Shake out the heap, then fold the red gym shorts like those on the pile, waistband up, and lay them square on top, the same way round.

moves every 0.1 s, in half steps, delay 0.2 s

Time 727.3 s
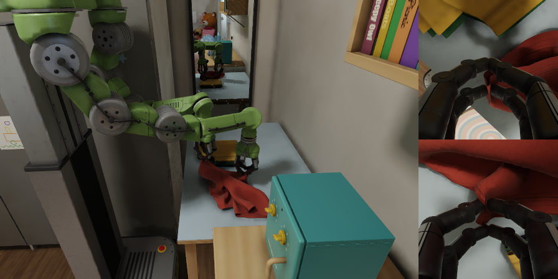C529 R536651460500599511407496536000t518491645i518506643m482505643r482495643e465580421 L495647484504600506578500437000t519504647i518495647m482494643r482509646e416592496

R501464476502514498500 L513472494502514498500
R501464472502516498500 L517468492504516497500
R504460468502518496500 L523464493504518497500
R504458466504518497500 L525462491505520495500
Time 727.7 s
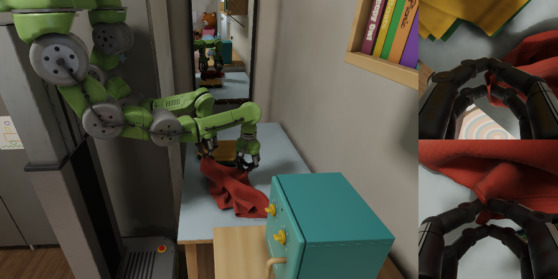C529 R536644456503599512410497544000t518491645i518506643m482505643r482495643e462581418 L497642484506600506572500430000t519504647i518495647m482494643r482509646e419590495

R505456462505520495500 L529462489505522495500
R505456460505522495500t500530480 L532460488505524493500
R507456459507522495500 L534458488507524491500
R507454459507522493500 L536456486507526489500
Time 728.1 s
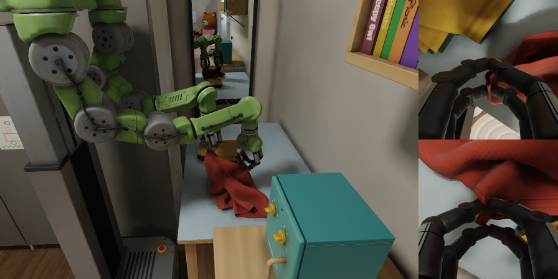C529 R537636449508599515417499556000t518491645i518506643m482505643r482495643e459582413 L503635482510599508561500420000t519504647i518495647m482494643r482509646e423587494

R507452457507522493500 L540454485505528489500
R507450459507522493500 L542452485505526489500
R507450461507522491500 L542452487506526487500
R507452463507522491500 L540452485506526485500
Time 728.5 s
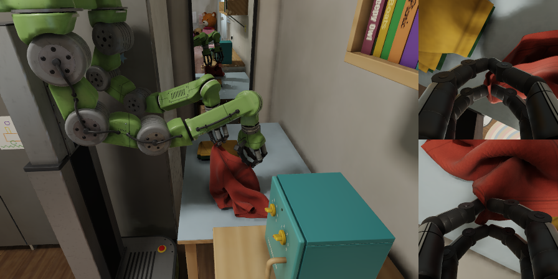C529 R539626440516597518427499568000t518491645i518506643m482505643r482495643e456582409 L511626479519598510545500411000t519504647i518495647m482494643r482509646e428584492

R506450466507522491500 L538452486504524484500
R506448470507520491500 L538450486504522486500
R507452475507518491500 L534450488504520486500
R509452477505516489500i500462471 L532450488504518486500
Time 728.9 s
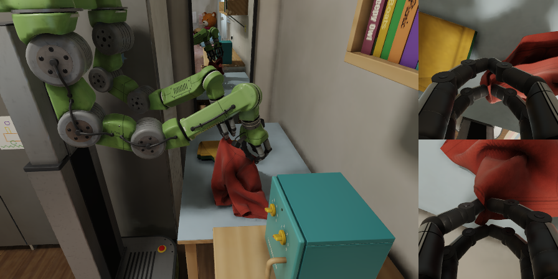C529 R541617433525595520438499579000t518491645i518506643m482505643r482495643e454582406 L520616476530595509529500404000t519504647i518495647m482494643r482509646e432582491

R506454481505516489500 L529452491502516484500
R506452481507516489500 L527452491502516484500
R506452483507514489500 L525452493502514484500
R506452485505514489500 L527452491502514484500
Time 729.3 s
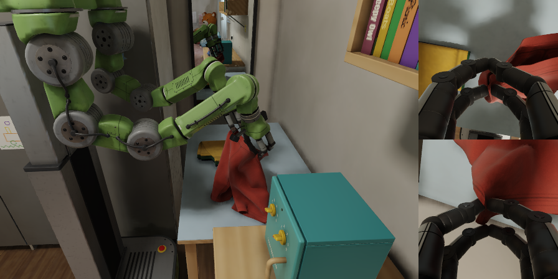C529 R544607429535591521448500585000t518491645i518505643m482505643r482495643e452582404 L528606474541591507516500401000t519504647i518495647m482494643r482509646e435580490

R508452485506514487500e497494496 L527452491502514484500
R508452485506514487500e497494496 L525452493500514484500
R506454485506512487500e497496496 L523452493500512484500r500457466
R506454487506512487500e497498496 L523454493500512484500
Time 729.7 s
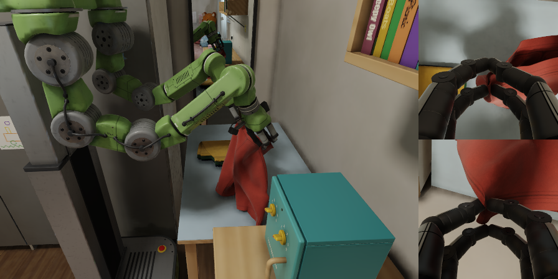C529 R546597425545587522457500590000t518491645i518505643m482505643r482495643e451581403 L534597472550586504506500400000t519504647i518495647m482494643r482509646e437578489

R507454489506512485500 L523454493500512482500
R507454489506512485500 L523456495500512482500m500537472
R505456491506510485500 L521456494498510482500
R505456491504510484500 L521456494498510484500
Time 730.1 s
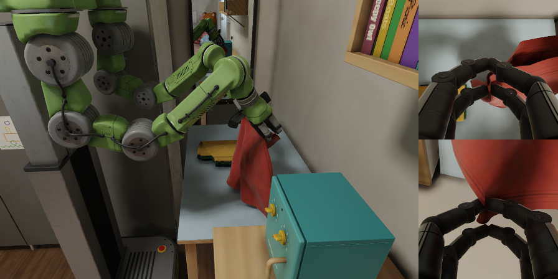C529 R548588422555581521465500594000t518491645i518505643m482505643r482495643e450581402 L540587470560580499498500400000t519504647i518495647m482494643r482509646e439578489

R507458491504510484500 L519458494498510484500
R507460493504510484500 L519460496498510484500
R507460493504508484500 L518460498498508482500
R507460493504508484500 L516460498498506482500
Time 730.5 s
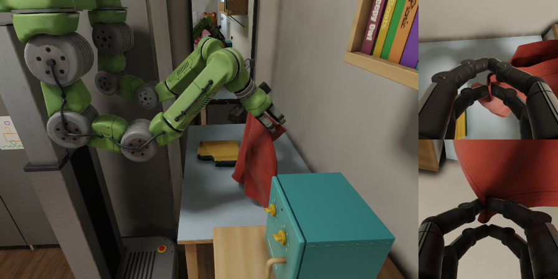C529 R550579420565574519472500596000t518491645i518505643m482505643r482495643e450582402 L544579469569572493491500400000t519504647i518495647m482494643r482510646e440578489

R507462495504508484500 L515462496498506484500
R505464495504506486500 L514464498498506486500m500537473
R506466497504506486500 L514464500498506486500
R506466497504506486500 L512466499498506486500
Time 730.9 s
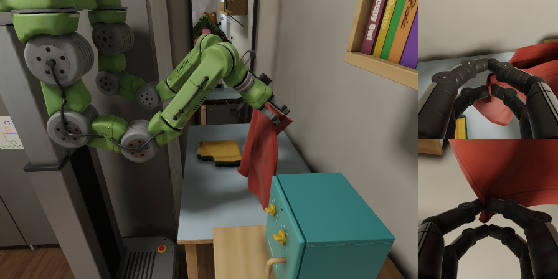C529 R552571419573566517477500597000t518491645i518505643m482505643r482495643e450582402 L549571468576564489486500401000t519504647i518495647m482495642r482510646e442578489

R506468499502506486500 L510468499498506486500
R504468498502506486500 L510470499498504486500
R504470498502504486500 L510470499498504486500
R504474498501504488500 L508474499497504488500
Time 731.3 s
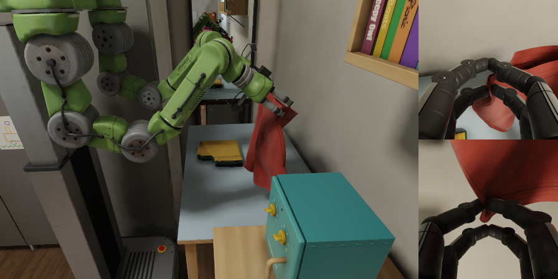C529 R554564418580558515482500598000t518491645i518505643m482505643r482495643e450583402 L552563468582555485482500402000t519504647i518495647m482495642r482510646e443578490

R502482498 L504482500499502492500
hold
hold
hold
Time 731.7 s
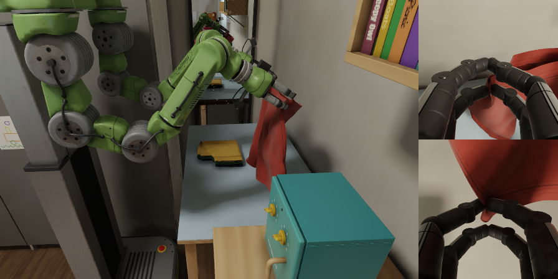C529 R555560418583553514483500599000t518491645i518505643m482505643r482495643e450583403 L554560468585550483480500402000t519504647i518495647m482495642r482510646e443578490

hold
hold
hold
hold
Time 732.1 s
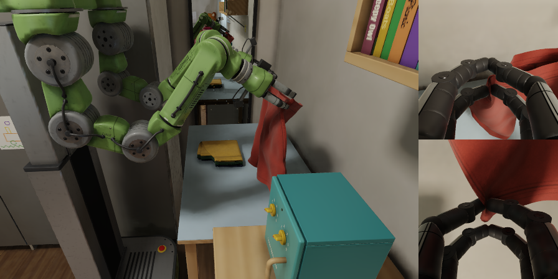C529 R555560418583553514483500599000t518491645i518505643m482505643r482495643e450583403 L554560468585550483480500402000t519504647i518495647m482495642r482510646e443578490

hold
hold
hold
hold
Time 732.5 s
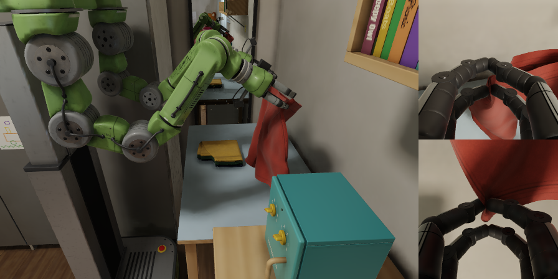C529 R555560418583553514483500599000t518491645i518505643m482505643r482495643e450583403 L554560468585550483480500402000t519504647i518495647m482495642r482510646e443578490

hold
hold
hold
hold
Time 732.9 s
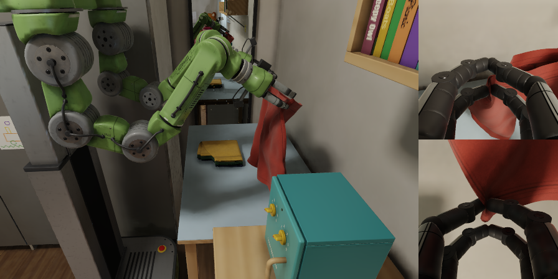C529 R555560418583553514483500599000t518491645i518505643m482505643r482495643e450583403 L554560468585550483480500402000t519504647i518495647m482495642r482510646e443578490

hold
hold
hold
hold
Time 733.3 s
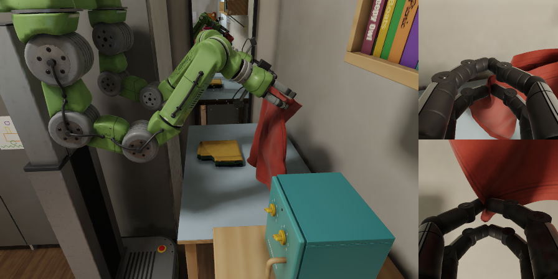C529 R555560418583553514483500599000t518491645i518505643m482505643r482495643e450583403 L554560468585550483480500402000t519504647i518495647m482495642r482510646e443578490

hold
hold
hold
hold
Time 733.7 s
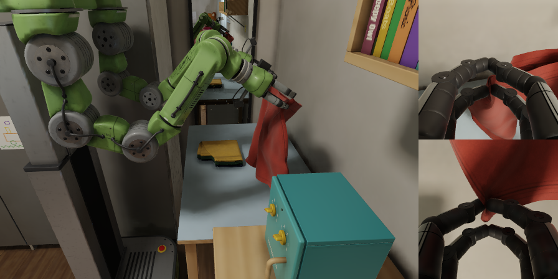C529 R555560418583553514483500599000t518491645i518505643m482505643r482495643e450583403 L554560468585550483480500402000t519504647i518495647m482495642r482510646e443578490

hold
hold
hold
hold
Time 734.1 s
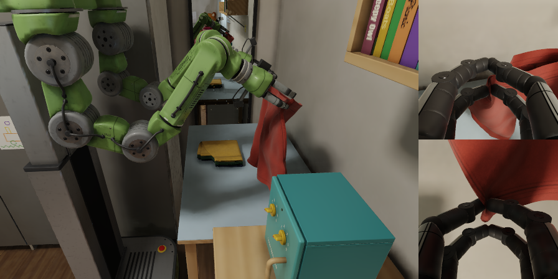C529 R555560418583553514483500599000t518491645i518505643m482505643r482495643e450583403 L554560468585550483480500402000t519504647i518495647m482495642r482510646e443578490

hold
hold
hold
hold
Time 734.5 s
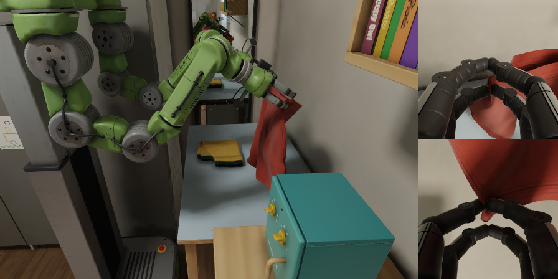C529 R555560418583553514483500599000t518491645i518505643m482505643r482495643e450583403 L554560468585550483480500402000t519504647i518495647m482495642r482510646e443578490

hold
hold
hold
hold
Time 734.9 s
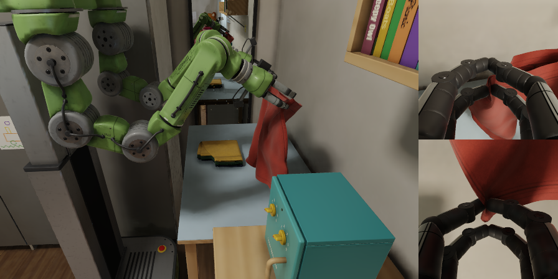C529 R555560418583553514483500599000t518491645i518505643m482505643r482495643e450583403 L554560468585550483480500402000t519504647i518495647m482495642r482510646e443578490

hold
hold
hold
hold
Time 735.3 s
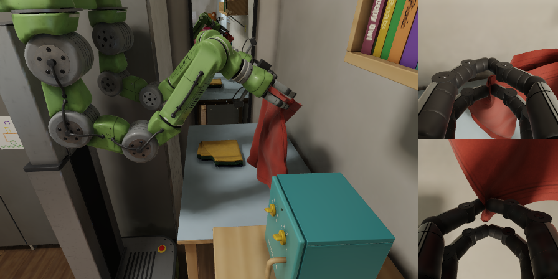C529 R555560418583553514483500599000t518491645i518505643m482505643r482495643e450583403 L554560468585550483480500402000t519504647i518495647m482495642r482510646e443578490

hold
hold
hold
hold
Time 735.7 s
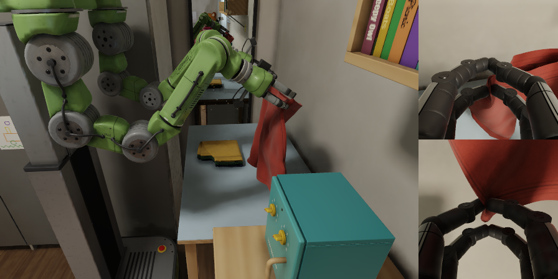C529 R555560418583553514483500599000t518491645i518505643m482505643r482495643e450583403 L554560468585550483480500402000t519504647i518495647m482495642r482510646e443578490

hold
hold
hold
R490532499 L490532501
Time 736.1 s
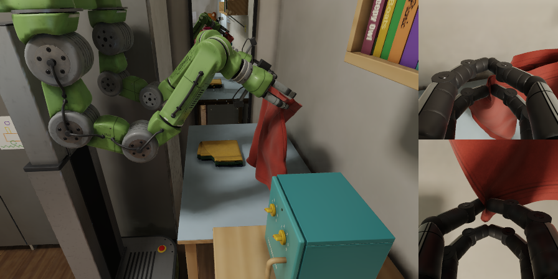C529 R555560418583553514483500599000t518491645i518505643m482505643r482495643e450583403 L554560468585550483480500402000t519504647i518495647m482495642r482510646e443578490

R484560498 L482560502
R484554498 L484554502
R496504500 L496504502
R518418498 L520420502
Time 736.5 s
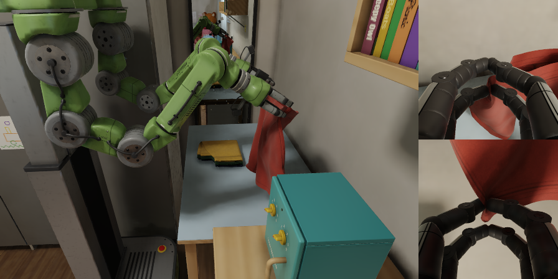C529 R553569418583553514483500599000t518491645i518505643m482505643r482495643e445587402 L552568468585550483480500402000t519504647i518495647m482495642r482510646e438583491

R536354498 L538354503
R530376500 L530376502
R508462501 L506462501
R474576501 L474576501
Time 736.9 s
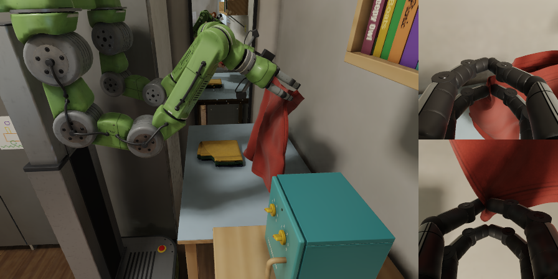C529 R559548418584553514483500599000t518491645i518505643m482505643r482495643e458575403 L558548468585550483480500402000t519504647i518495647m482495642r482510646e451571489

R450642500 L450640500
R456618501 L456618499
R484534500 L482534500
R524424501 L524426501
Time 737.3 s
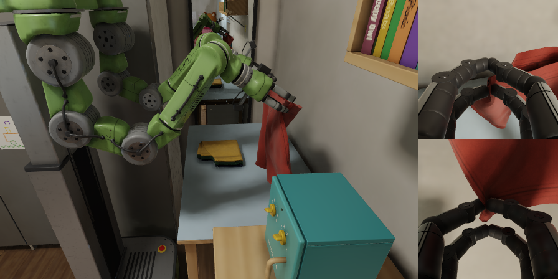C529 R553568417583553514483500599000t518491645i518505643m482505643r482495643e445588402 L551567468585550483480500402000t519504647i518495647m482495642r482510646e438583491

R546360500 L548360502
R536378500e576432507 L538378503e572418489
R508462501 L506462501
R472572501e442542493 L468574500
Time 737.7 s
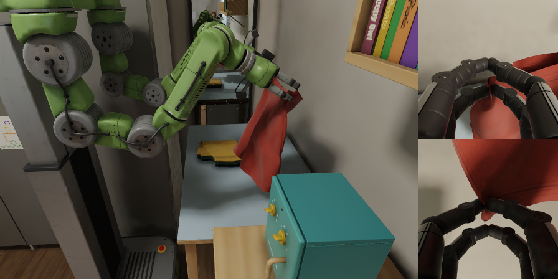C529 R559549418584553514483500599000t518491645i518505643m482505643r482495643e459576403 L558548468585550483480500402000t519504647i518495647m482495642r482510646e451571489

R448638500 L446640497
R454618500 L456618499
R482540500 L482540500
R510476499 L510474501
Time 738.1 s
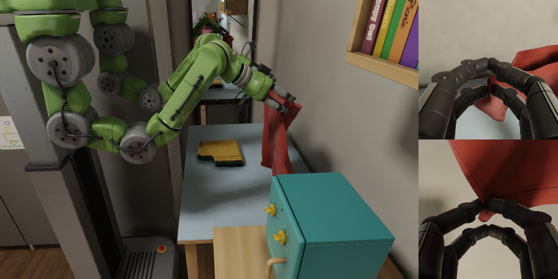C529 R552568417583553514483500599000t518491645i518505643m482505643r482495643e444587402 L551567468585550483480500402000t519504647i518495647m482495642r482510646e438583491

R524446499 L524448501
R516450500 L518450500
hold
R492494501
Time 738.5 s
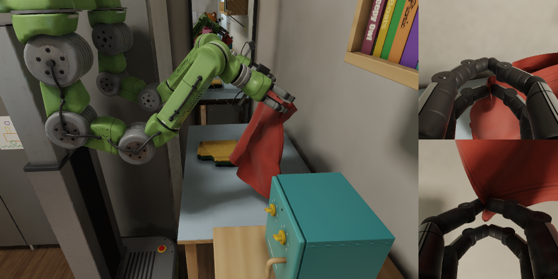C529 R556561417583554514483500599000t518491645i518505643m482505643r482495643e450582402 L555560468585550483480500402000t519504647i518495647m482495642r482510646e443579490

L490494501
hold
hold
R502502500 L504502500
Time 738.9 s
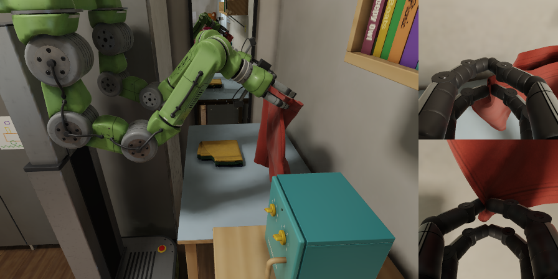C529 R555560418583553514483500599000t518491645i518505643m482505643r482495643e450582402 L553559468585550483480500402000t519504647i518495647m482495642r482510646e443579490

R502502500
hold
L496496502
hold
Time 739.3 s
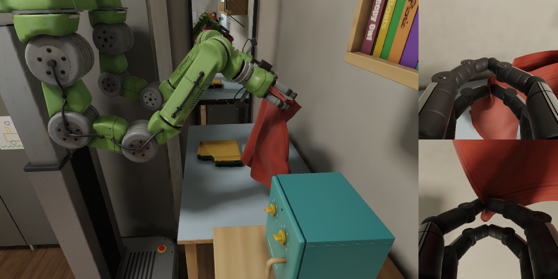C529 R556561418583553514483500599000t518491645i518505643m482505643r482495643e450582402 L554560468585550483480500402000t519504647i518495647m482495642r482510646e443579490

hold
hold
hold
hold
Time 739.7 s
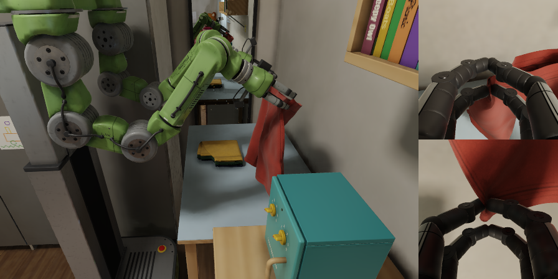C529 R556560418583553514483500599000t518491645i518505643m482505643r482495643e450582402 L554560468585550483480500402000t519504647i518495647m482495642r482510646e443579490

hold
hold
hold
hold
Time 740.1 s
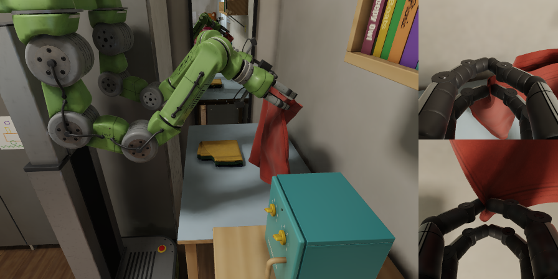C529 R556561418583553514483500599000t518491645i518505643m482505643r482495643e450582402 L554560468585550483480500402000t519504647i518495647m482495642r482510646e443579490

hold
hold
hold
hold
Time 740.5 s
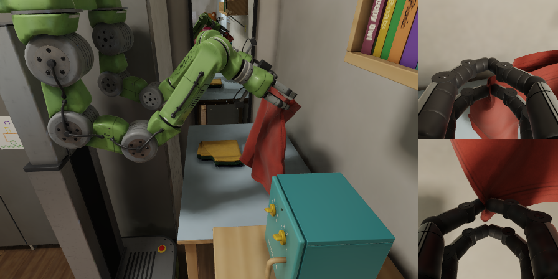C529 R556561418583553514483500599000t518491645i518505643m482505643r482495643e450582402 L554560468585550483480500402000t519504647i518495647m482495642r482510646e443579490

hold
hold
hold
hold
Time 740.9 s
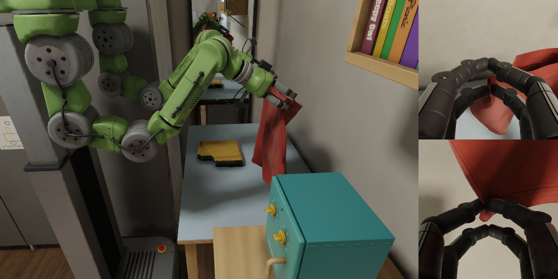C529 R556561418583553514483500599000t518491645i518505643m482505643r482495643e450582402 L554560468585550483480500402000t519504647i518495647m482495642r482510646e443579490

hold
hold
hold
hold
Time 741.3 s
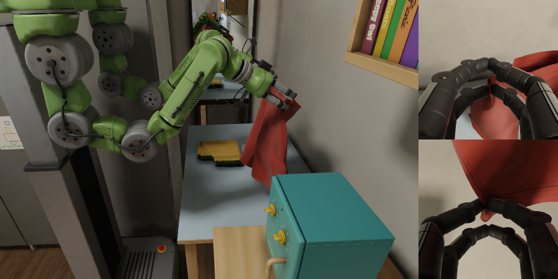C529 R556561418583553514483500599000t518491645i518505643m482505643r482495643e450582402 L554560468585550483480500402000t519504647i518495647m482495642r482510646e443579490

hold
hold
hold
hold
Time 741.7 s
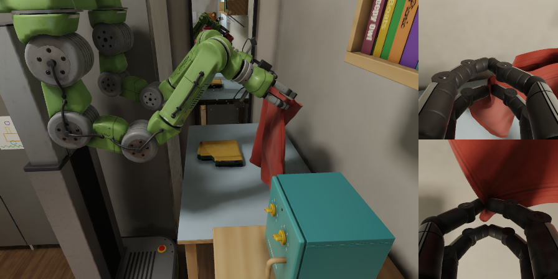C529 R556561418583553514483500599000t518491645i518505643m482505643r482495643e450582402 L554560468585550483480500402000t519504647i518495647m482495642r482510646e443579490

hold
hold
hold
hold
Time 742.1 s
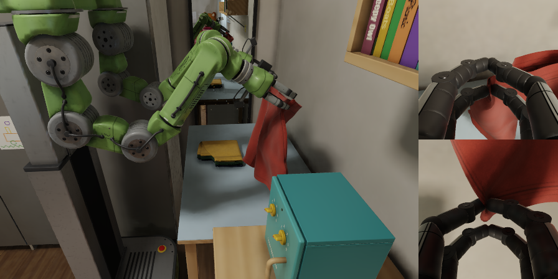C529 R556561418583553514483500599000t518491645i518505643m482505643r482495643e450582402 L554560468585550483480500402000t519504647i518495647m482495642r482510646e443579490

hold
hold
hold
hold
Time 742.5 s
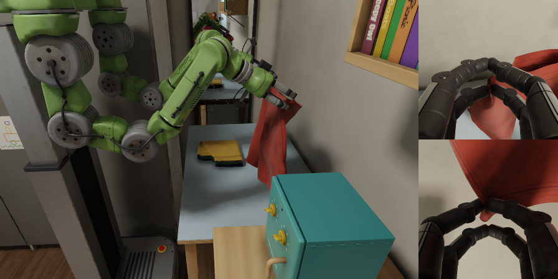C529 R556561418583553514483500599000t518491645i518505643m482505643r482495643e450582402 L554560468585550483480500402000t519504647i518495647m482495642r482510646e443579490

hold
hold
hold
hold
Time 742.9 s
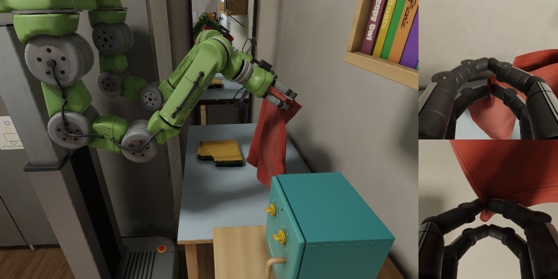C529 R556561418583553514483500599000t518491645i518505643m482505643r482495643e450582402 L554560468585550483480500402000t519504647i518495647m482495642r482510646e443579490

hold
hold
hold
hold
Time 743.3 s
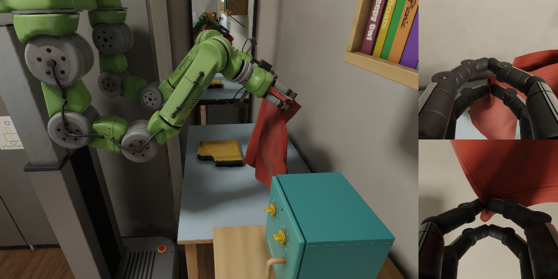C529 R556561418583553514483500599000t518491645i518505643m482505643r482495643e450582402 L554560468585550483480500402000t519504647i518495647m482495642r482510646e443579490

hold
hold
R518502498 L518502498
R541506495 L539508495
